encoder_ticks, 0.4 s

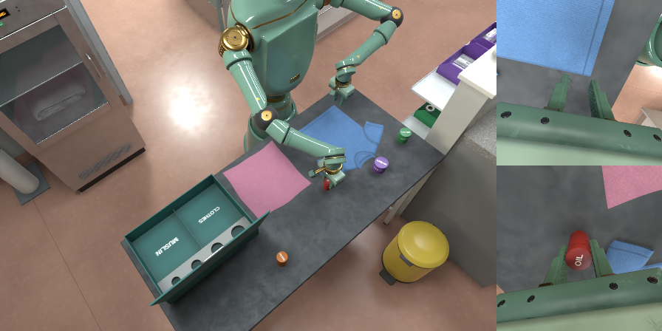R joints 69 18 -77 48 95 -91 -29, 584 -203 45, 1 -1 -100, -100 8 -1, 33. L joints 74 38 -108 123 85 -89 28, 311 136 57, 0 0 -100, -100 0 0, 31. Torso joints 395. Base. Camera 981 -820 1398, -43 26 -86, 62 78 -8
2830,2258,1170,2593,3134,1008,1717,33,2894,2479,820,3445,3014,1039,2367,31,395,0,0,2048

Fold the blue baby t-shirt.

2829,2254,1172,2582,3133,1011,1709,20,2894,2478,821,3443,3015,1040,2366,31,395,0,0,2048
